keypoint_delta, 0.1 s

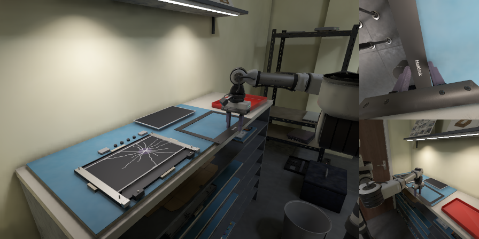R 234 352 807, 0 100 0, -79 0 61, 42. Base. Camera 376, -1 36 93, 100 2 0

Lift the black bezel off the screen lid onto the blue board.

R500500500511500491488500509 B500500500
